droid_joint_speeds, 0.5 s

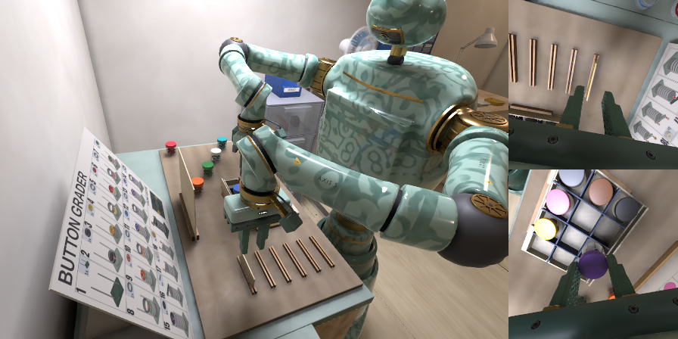R joints 109 27 -99 110 -113 100 -80, 428 -81 141, -1 0 -100, 76 65 -1, 37. L joints 95 32 -84 90 125 -115 2, 531 157 130, 0 0 -100, 100 -7 0, 26. Torso joints 305. Base. Camera 729 470 552, -42 -72 -55, -89 45 9

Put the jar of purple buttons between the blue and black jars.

[-0.13, -0.18, -0.05, -0.19, -0.07, -0.10, 0.05, 0.69, 0.00, 0.00, 0.00, 0.00, 0.00, 0.00, 0.00, 0.77, 0.000, 0.000, 0.000, 0.000]
